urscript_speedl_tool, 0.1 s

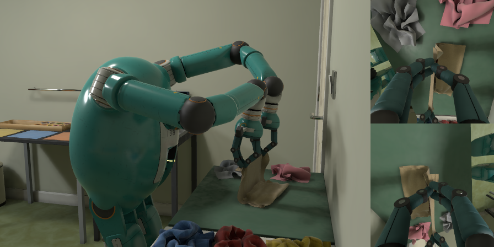R 184 353 1272, -13 99 7, -86 -14 49, 0, tips 0 -7 145, 12 2 146, -12 2 146. L 272 354 1424, -11 99 7, 86 13 -50, 0, tips 0 5 146, 12 -4 146, -12 -5 146. Base. Camera 1299, 0 17 98, 100 1 0

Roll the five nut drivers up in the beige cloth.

speedl(in_tool([-0.004, -0.016, -0.013, 0.00, 0.00, 0.00]), a=5) # right
rq_move(254) # right
set_thumb([0.000, 0.000, 0.000]) # right
set_index([0.000, 0.000, 0.000]) # right
set_middle([0.000, 0.000, 0.000]) # right
speedl(in_tool([0.000, 0.014, -0.013, 0.00, 0.00, 0.00]), a=5) # left
rq_move(255) # left
set_thumb([0.000, 0.000, 0.000]) # left
set_index([0.000, 0.000, 0.000]) # left
set_middle([0.000, 0.000, 0.000]) # left
set_base([0.000, 0.000, 0.00])
